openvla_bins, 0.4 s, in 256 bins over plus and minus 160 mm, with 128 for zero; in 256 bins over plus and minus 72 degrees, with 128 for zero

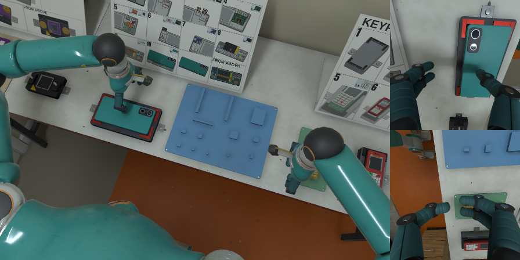R 244 105 864, 1 32 95, 30 -91 31, 15, tips 0 -17 130, 12 15 131, -12 15 131. L -188 -103 983, 1 33 94, -30 90 -31, 80, tips 0 49 145, 12 -47 147, -12 -48 147. Base. Camera 1794, -1 -33 -94

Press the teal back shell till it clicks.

128 128 128 128 128 128 31 128 128 128 128 128 128 128 128 128 128 130 135 128 129 128 161 128 128 128 128 128 128 128 128 128 128 128 128
